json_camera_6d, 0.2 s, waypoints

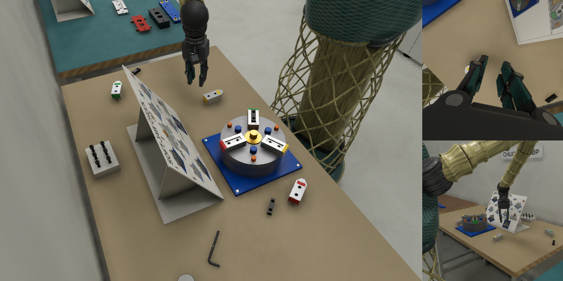R -51 -226 1102, 0 65 76, -96 -22 19, 30. Base. Camera 832, 1 -65 -76
{"arm": {"position": [-0.051, -0.226, 1.102], "rotation": [-0.293, 0.725, -0.624, -0.956, -0.222, 0.191], "gripper": 0.030}, "base": [0.000, 0.000, 0.000]}

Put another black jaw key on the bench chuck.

{"arm": {"position": [-0.099, -0.251, 1.137], "rotation": [-0.342, 0.710, -0.615, -0.940, -0.265, 0.217], "gripper": 0.030}, "base": [0.000, 0.000, 0.000]}
